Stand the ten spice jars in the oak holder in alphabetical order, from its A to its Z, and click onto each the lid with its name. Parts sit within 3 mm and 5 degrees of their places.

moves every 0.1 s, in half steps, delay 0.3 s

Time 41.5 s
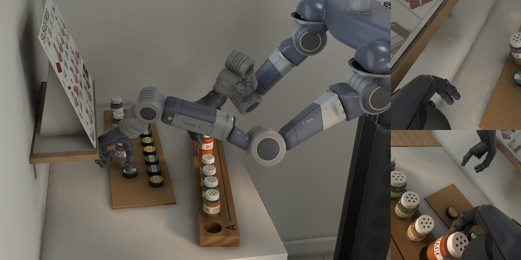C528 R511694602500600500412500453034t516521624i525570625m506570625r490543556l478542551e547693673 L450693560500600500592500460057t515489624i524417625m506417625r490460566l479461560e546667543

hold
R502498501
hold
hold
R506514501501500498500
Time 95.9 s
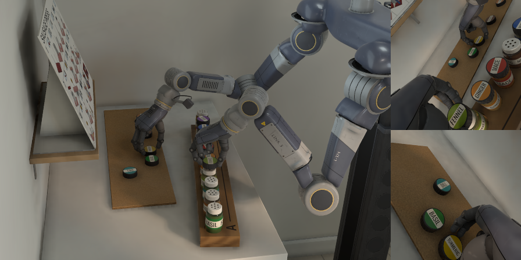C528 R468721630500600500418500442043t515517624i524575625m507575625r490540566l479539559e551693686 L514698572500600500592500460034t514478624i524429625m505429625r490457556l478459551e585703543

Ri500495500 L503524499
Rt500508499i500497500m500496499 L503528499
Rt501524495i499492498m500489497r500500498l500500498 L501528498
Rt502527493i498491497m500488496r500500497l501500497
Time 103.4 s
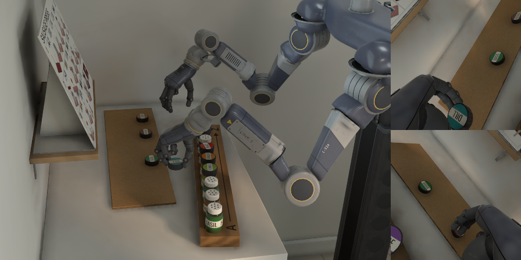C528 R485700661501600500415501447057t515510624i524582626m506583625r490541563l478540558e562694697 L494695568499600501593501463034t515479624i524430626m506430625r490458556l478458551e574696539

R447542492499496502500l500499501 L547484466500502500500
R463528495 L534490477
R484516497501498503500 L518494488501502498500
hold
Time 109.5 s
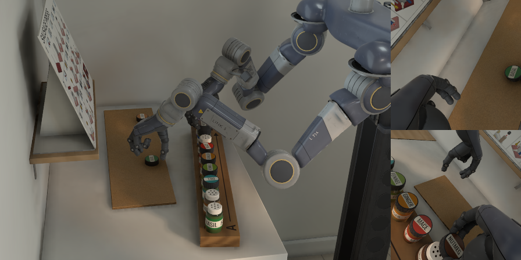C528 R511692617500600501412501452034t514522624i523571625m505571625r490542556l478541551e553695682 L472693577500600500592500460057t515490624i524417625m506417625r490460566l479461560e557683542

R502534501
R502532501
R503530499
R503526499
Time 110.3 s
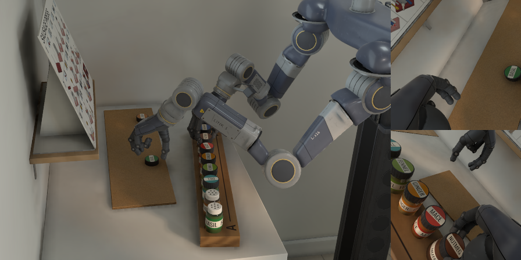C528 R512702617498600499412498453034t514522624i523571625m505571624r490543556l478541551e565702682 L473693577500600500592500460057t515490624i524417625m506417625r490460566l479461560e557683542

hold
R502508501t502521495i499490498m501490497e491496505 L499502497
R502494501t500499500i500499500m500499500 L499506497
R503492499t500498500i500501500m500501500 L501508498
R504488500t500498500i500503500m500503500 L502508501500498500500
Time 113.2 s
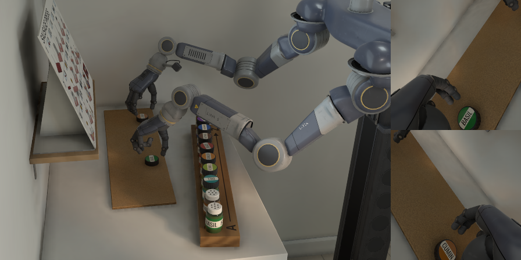C528 R457714690500600500419500442057t515510624i524583625m507583625r490540566l479539559e551682704 L470714616500600500596500472057t515490624i524417625m506417625r490460566l479461560e555684562

hold
hold
R503498497 L503498497
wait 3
L503512497t500495500i500505500m500505500
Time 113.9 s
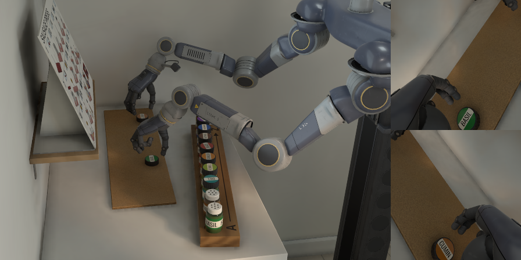C528 R457714690500600501419500442057t515510624i524583625m507583625r490540566l479539559e551682704 L470714616500600500596500472057t515490624i524417625m506417625r490460566l479461560e555684562

L502526496
L502532496t500495500i500505500m500505500
L503528499t500496500i500505500m500505500
L504518500t500496500i500505500m500505500
L503510499t500496500i500505500m500505500
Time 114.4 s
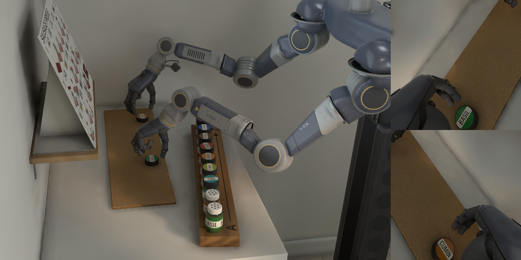C528 R457714690500600501419500442057t515510624i524583625m507583625r490540566l479539559e551682704 L470718616500600500596500472049t515486624i524422625m506421625r490460566l479461560e557686562

Lt500496500i500505500m500505500
Lt500501500i500505500m500505500
Lt500494499i499503499m500503499
L503496497t501477495i499509498m500509497r500500498l500499498
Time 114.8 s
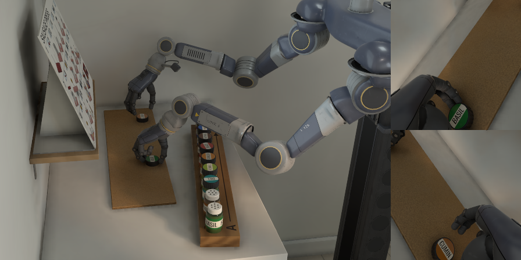C528 R457714690500600501419500442057t515510624i524583625m507583625r490540566l479539559e551682704 L470722616500600500596500472040t515482624i524427625m506427625r490460566l479461560e557686562

L503482497t503462488i498515496m500514494r500500497l501500497
L504468495t504459485i498518495m500518493l501500497
L511460479t504460485i497521494m499520492r500500497l501500497
L523458456r500500497
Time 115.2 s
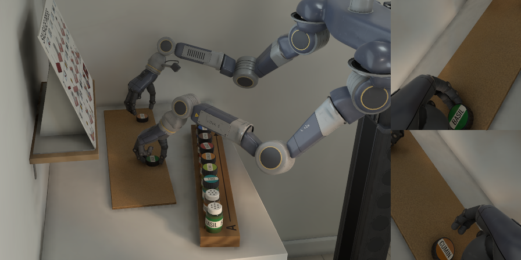C528 R457714690500600501419500442057t515510624i524583625m507583625r490540566l479539559e551682704 L470721616500600500596500472036t515480624i524429625m506429625r490460565l479461559e557686562

L535458434l500500498e516514457
L540460421500502500500r500500497l500500498
L544462412500504500500
L546464407501504498500r500499497l500499498
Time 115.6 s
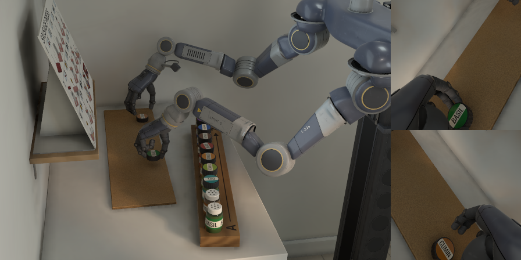C528 R457714690500600500419500442057t515510624i524583625m507583625r490540566l479539559e551682704 L473713609500600500596500472034t515479624i524429625m505429625r490460561l479461555e559688557

R503498499 L548466403501504498500
L549470401498506499500
L549472401498506499500r500499499l500499499
L549474401501506498500
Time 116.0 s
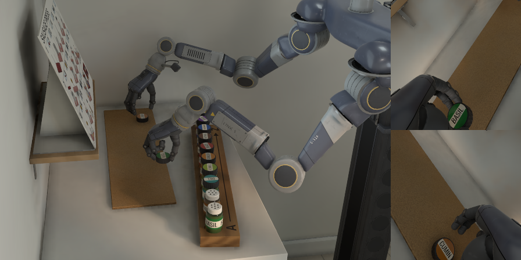C528 R457714689500600500419500442057t515510624i524583625m507583625r490540566l479539559e551682704 L482704590500600500595501470034t515479624i523429625m505429625r490459558l479460553e567693547

L549476401501506498500
L549476401498506499500i498522493r499499499l500499499
L551476402498506499500
L551476402501504498500
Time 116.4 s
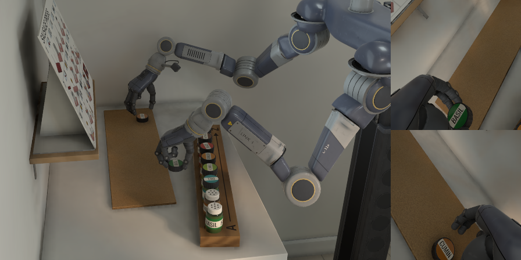C528 R457714689500600500419500442057t515510624i524583625m507583625r490540566l479539559e551682704 L492699569500600500594501466034t515479624i523429625m505429625r490458557l478459552e574696540

L549478401501504498500e520494463
L545478404e518492462
L543480414500504500500
L538484425
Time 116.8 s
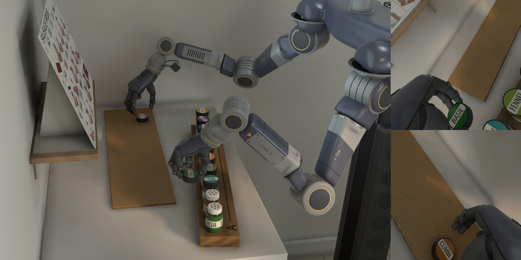C528 R457714689500600500419500442057t515510624i524583625m507583625r490540566l479539559e551682704 L503694547500600500593500462034t515479624i524429625m505429625r490458556l478458551e580697533

L529488443
L519490460
L511494479
hold
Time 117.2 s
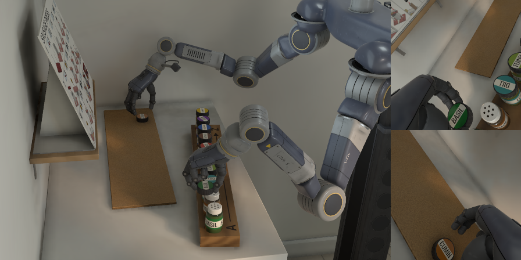C528 R457714689500600501419500442057t515510624i524583625m507583625r490540566l479539559e551682704 L511690529499600500592501460034t515479624i524429625m505429625r490458556l478458551e583696527

hold
hold
hold
hold
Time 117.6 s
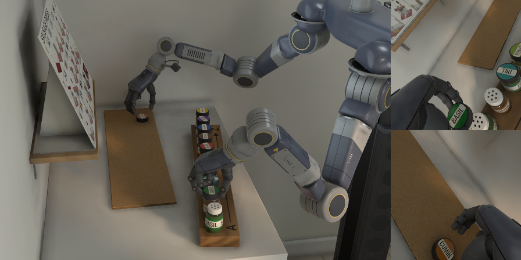C528 R457714689500600501419500442057t515510624i524583625m507583625r490540566l479539559e551682704 L513689525500600500592500460034t515479624i524429625m505429625r490458556l478458551e583695526

L502500501
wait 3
R504512502t500506500i500495500m500495500
R504526502
R504532502i500495500m500495500
R502528501t500504500i500495500m500495500
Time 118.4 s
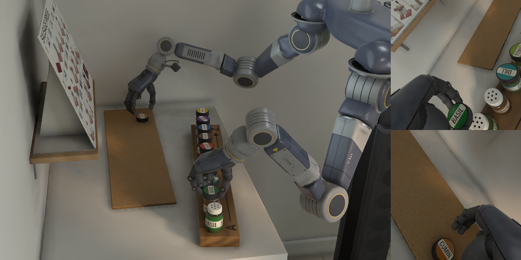C528 R457715689500600501419500442055t515512624i524582625m507582625r490540566l479539559e551682703 L513689526500600500592500460034t515479624i524429625m505429625r490458556l478458551e583695526

R502518501t500504500i500495500m500495500
R503508499i500495500m500495500
R503502499t500503500i500495500m500495500
Rt500499500i500495500m500495500
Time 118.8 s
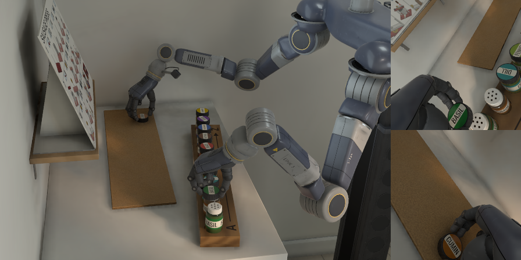C528 R457721690500600501419500442042t515518624i524575625m506575625r490540566l479539559e552684702 L513689526500600500592500460034t515479624i524429625m505429625r490458556l478458551e583695526

Rt500508499i499497500m500497499r500500499
R502496501t502524495i499491498m499491497r500500497l500501498
R503484499t504539487i498485495m499485493l500500497
R504468495t504540485i498482494m499482492r500500497
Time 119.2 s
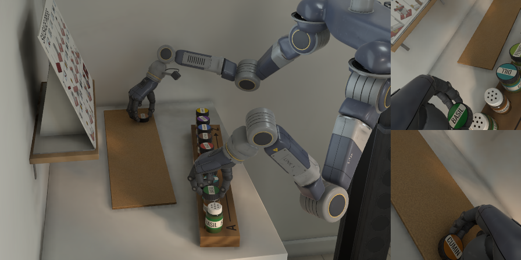C528 R457721690500600501419500442039t515517624i524571625m506571626r490540566l479539559e552684702 L513689526500600500592500460034t515479624i524429625m505429625r490458556l478458551e583695526

R511460479t504540485i497479494m500480492r500500497l501500498
R522460459r500500497l501501498
R531462437r500500497l501501498
R537462422498502499500r500500497l500500498e510516491
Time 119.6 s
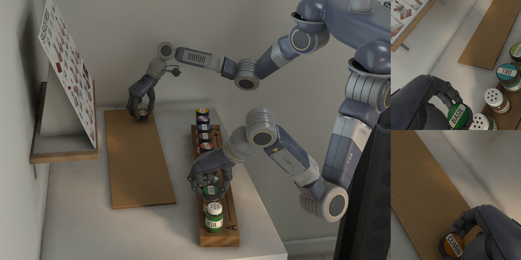C528 R458716688500600501419500442034t515522624i524571625m505571625r490540562l479539556e552684703 L512689526500600500592500460034t515479624i524429625m505429625r490458556l478458551e583695526

R540466411e509516489
R545468406500502500500r500501497l500500498e505516483
R546472402500502500500e501516477 L502498501
R546474402e498512475
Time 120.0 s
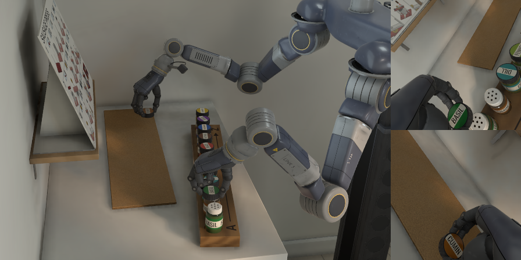C528 R465708672500600500418500443035t515521624i524571625m506571625r490540559l479540554e554688701 L513689526500600500592500460034t515479624i524429625m505429625r490458556l478458551e583695526

R547476400500502500500r499501499l500501499e491508475
R547476400500504500500
R546478402498504499500
R546480402498504499500t503539485r500502499l500501499
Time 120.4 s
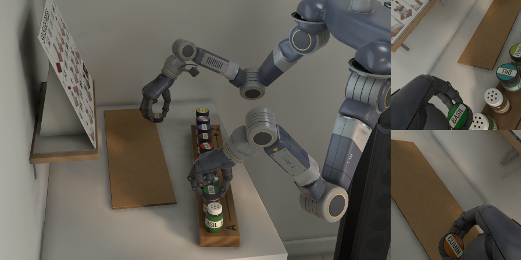C528 R475703650500600501417500444034t515521624i524571625m506571625r490541557l479540552e555691695 L513689526500600500592500460034t515479624i524429625m505429625r490458556l478458551e583695526

R546482402500504500500
R547482400500504500500
R547482400498504499500e465488459
R547484400498504499500e462484456
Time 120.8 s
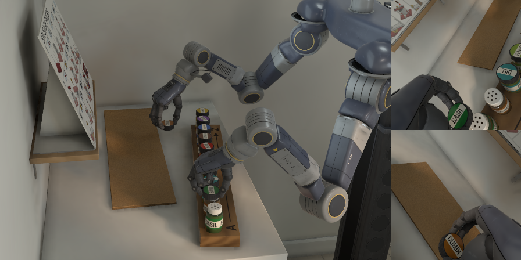C528 R484698628500600500415500447034t515521624i524571625m506571625r490543556l478542551e550692688 L513689526500600500592500460034t515479624i524429625m505429625r490458556l478458551e583695526

R546484402500504500500e462482447
R546484402500504500500e463480439
R546484402e466476433
R546486402500502500500e470474428
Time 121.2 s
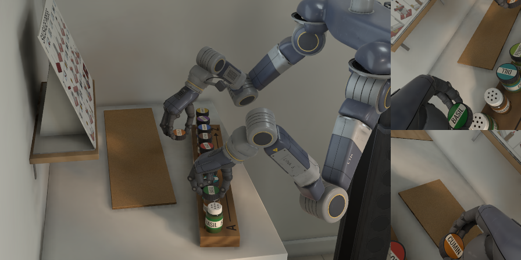C528 R494695606500600500414500450034t514521624i524571625m506571625r490543556l478542551e543689678 L513689525500600500592500460034t515479624i524429625m505429625r490458556l478458551e583695526

R545486404500502500500e476474424
R546486409498502499500e480472424
R542486418497502501500
R535488428
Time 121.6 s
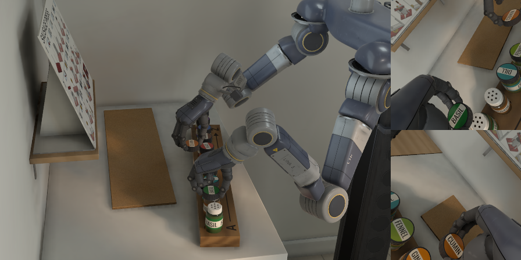C528 R503692584500600501413500451034t514521624i524571625m506571625r490543556l478542551e536683662 L513689525500600500592500460034t515479624i524429625m505429625r490458556l478458551e583695526

R527490446
R519494465
R509496484
R503498497
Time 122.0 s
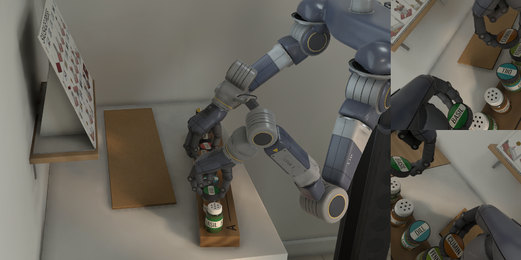C528 R510689568500600500412500452034t514521624i524571625m506571625r490543556l478542551e534678648 L513689525500600500592500460034t515479624i524429625m505429625r490458556l478458551e583695526

hold
hold
R501498503500502500500
hold
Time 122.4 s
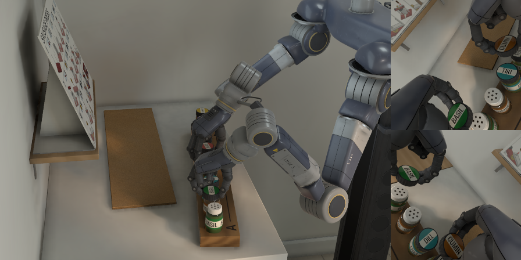C528 R511689565500600500412500452034t514521624i524571625m506571625r490543556l478542551e534678646 L513689525500600500592500460034t515479624i524429625m505429625r490458556l478458551e583695526

R501498503500500500500 L508506506
L521520513
L522530516t503461485i496523493r500499499
L511532509
Rt505540484i498479493m499481493 L503534503
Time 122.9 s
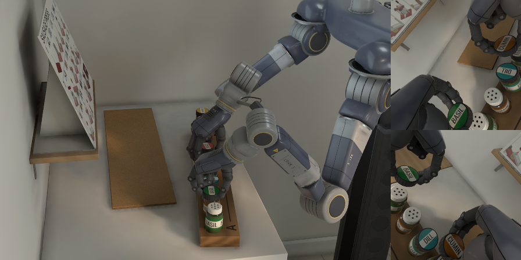C528 R511689565500600500412500453034t514521624i524571625m506571625r490543556l478542551e534677646 L514690526500600500592500460034t515479624i524429625m505429625r490458556l478458551e585697528

L502534501
L502532501
L501530503
L501526503
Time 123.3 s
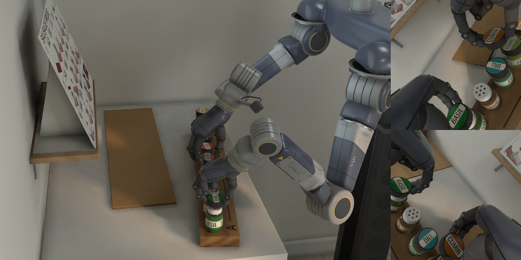C528 R511689565500600500412500453034t515522624i524571625m505571625r490543556l478542551e534677646 L516698527500600500592500460034t515479624i522429625m505430625r490457556l478458551e590701532

L503526503
L504528502t505460485i499521494
hold
hold
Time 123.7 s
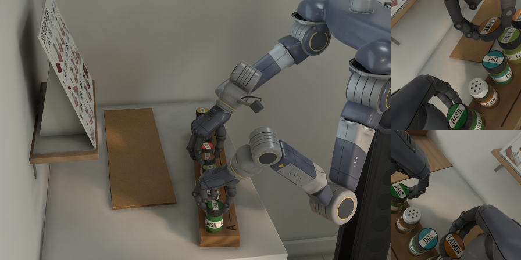C528 R512689566500600500412500453034t515522624i525571625m505571625r490543556l478542551e534677646 L515702527498600500592502460034t515479624i522429625m505430625r490457556l478458551e592702534

L504524502
hold
R501500503 L503514503t502479495i498510498m501510498
R500500504 L503500503t499500500i499500500m500501500
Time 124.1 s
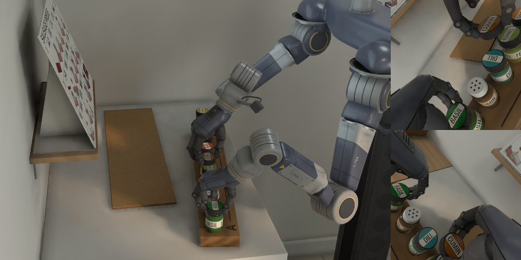C528 R511689566500600500412500453034t515522624i525571625m505571625r490543556l478542551e534678646 L515702527498600500592502461034t515479624i524430625m505430624r490457556l478458551e592702534

R499498506 L504494502t500501500i500499500m500499500
L504492502t500502500i500497500m500498500
R504496500 L506482502t500503500i500497500m500497500
R506496492 L505470504t500507500i500492500m500492500r500501502l500501501
R504498480 L506460492t500509500i500490500m501488501r501503503l501503503
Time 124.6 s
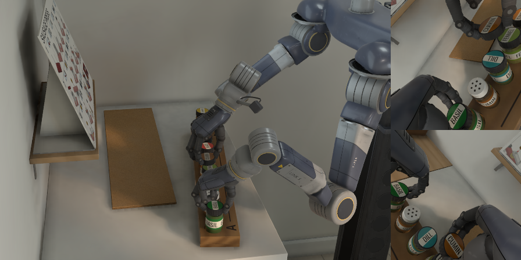C528 R511689566500600500412500453034t515522624i525571625m505571625r490543556l478542551e534678647 L515702527500600500592500460039t515482625i524428625m505428625r490457556l478458551e591702533

R503500467 L509452469t500506500i500493500m501491501r500502506l500501504
R503500453 L513446449t500502500m501497500r500501504l501501506
R504498445 L516442437l501501505e489458439
R505498441 L519442434t500499500r500500502l501501504e504452425
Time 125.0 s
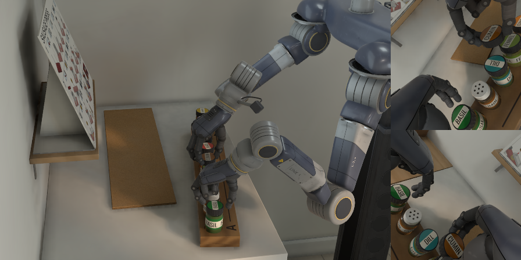C528 R512689563500600500412500453034t515522624i525571625m505571625r490543556l478542551e534676643 L516695525500600500592500460056t515489625i524419626m505418625r490459558l478460553e587698529

R505498441 L520446437r500500502e514450426
R505498452 L518454447r500500502e518454438
R504498465i496478493 L513466460r500500502l500500501e519462451
R502498479 L508478477r500500502e513474469
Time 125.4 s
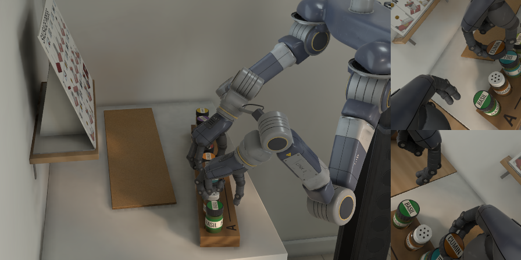C528 R512689550500600500412500453034t515522624i525571625m505571625r490543556l478542551e535671633 L519683511500600500592500460057t515490625i524418626m506417625r490460562l479461558e587689514

L505490493r500500502
hold
hold
hold
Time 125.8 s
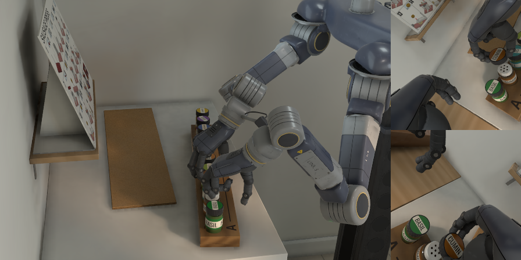C528 R512689543500600500412500453034t515522624i523571625m505571625r490543556l478542551e536668629 L521677503500600500592500460057t515489625i524418626m506417625r490460565l479461560e590683507

hold
hold
R502498505 L501498503
R501498507
hold
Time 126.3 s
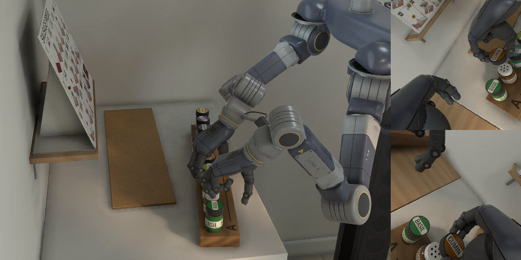C528 R512689543500600500412500453034t515522624i523571625m505571625r490543556l478542551e536669629 L522677503500600500592500460057t515489625i524418626m506417625r490460566l479461560e590683507

hold
hold
R510514496
R519528491
R516536494
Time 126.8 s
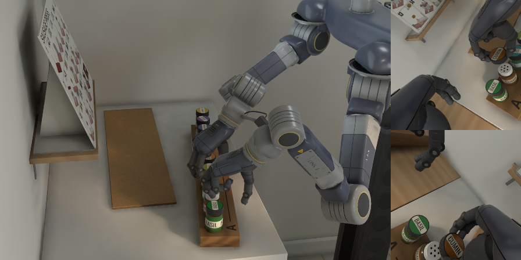C528 R512689544500600500412500453034t515522624i523571625m505571625r490543556l478542551e536669629 L521677503500600500592500460057t515489625i524418626m506417625r490460566l479461560e590683507

R507536499
R501534503e501510507
R501532503
R501530503
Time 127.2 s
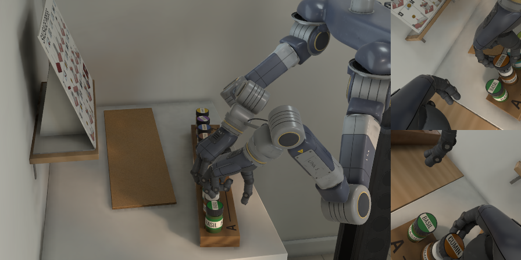C528 R515695542500600500412500453034t515522624i523571625m505571625r490543556l478542551e538672629 L522677503500600500592500460057t515489625i524418626m506417625r490460566l479461560e590683507

R503528503
R503526503
R503530503
R501530503i498480494m501480493
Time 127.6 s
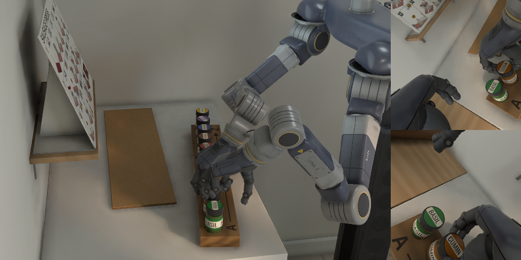C528 R514701542499600499412499453034t515522624i523571625m505571625r490543556l478542551e538674630 L522677503500600500592500460057t515489625i524418626m506417625r490460566l479461560e590683507

hold
hold
hold
R505512504t503531490i498485496m500485495
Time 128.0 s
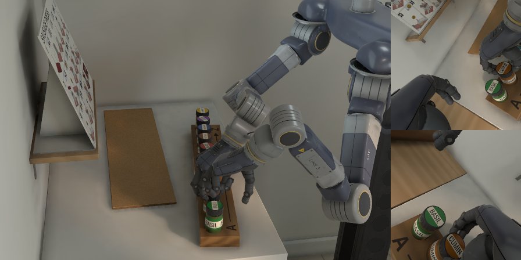C528 R514702542499600498412498453034t515521624i524570625m505570624r490543556l478542551e539675631 L522677504500600500592500460057t515489625i524418626m506417625r490460566l479461560e590683507

R505500504t501511498i499495499m500495499
R503496503t500499500i500501500m500501500
R505492504t500498500i500502500m500502500
R505480504t500498500i500503500m500503500
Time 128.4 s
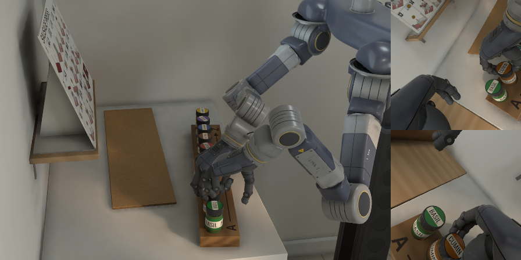C528 R514702542499600499412499453035t515521624i524570625m506571625r490543556l478542551e538674630 L522677503500600500592500460057t515489625i524418626m506417625r490460566l479461560e590683507

R507466505t500497500i500504500m500504500
R519452506t500490500i500511500m500511500r500498504l500498504
R532446507t500492500i500508500m500508500r500499504l500499503
R542444509t500495500r500498507l501498506e496476485
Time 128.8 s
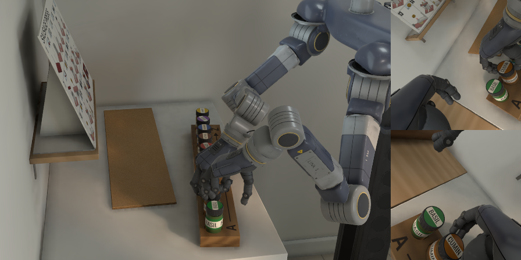C528 R514699542500600500412500453041t515517624i524573625m506574625r490543556l478542551e538673630 L521677503500600500592500460057t515489625i524418626m506417625r490460566l479461560e590683507

R545446511i500501500
R540454508t500501500r500500503l500500503
R532468507r500500502l500500502
R519482506r500500502l500500502
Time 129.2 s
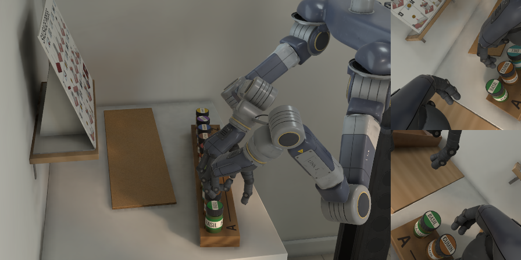C528 R522688543500600500412499453057t515510624i524582625m506582625r490541562l478540556e537669627 L521677503500600500592500460057t515489625i524418626m506417625r490460566l479461560e590683507

hold
hold
Rr500500501
hold
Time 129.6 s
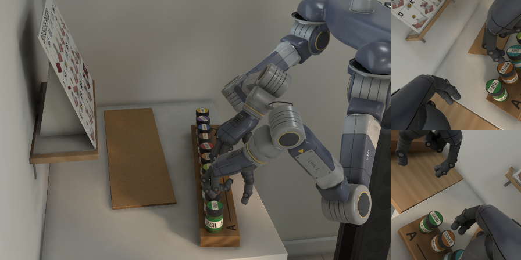C528 R527682544500600500412500453057t515511624i524582625m506582625r490541565l478539559e537667625 L522677503500600500592500460057t515489625i524418626m506417625r490460566l479461560e590683507

hold
hold
hold
hold
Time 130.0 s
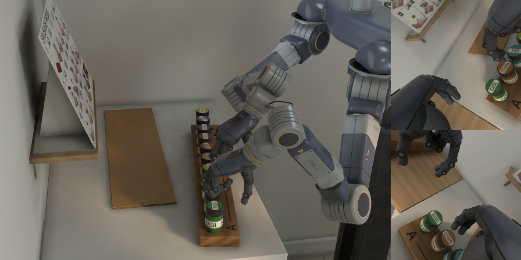C528 R527682544500600500412500453057t515511624i524582625m506582625r490541566l478539559e537667625 L521677503500600500592500460057t515489625i524418626m506417625r490460566l479461560e590683507

hold
hold
hold
hold
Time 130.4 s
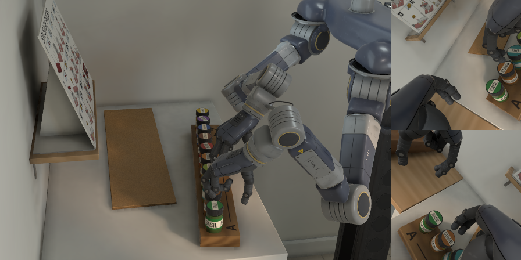C528 R527682544500600500412500453057t515511624i524582625m506582625r490541566l478539559e537667625 L521677503500600500592500460057t515489625i524418626m506417625r490460566l479461560e590683507

done
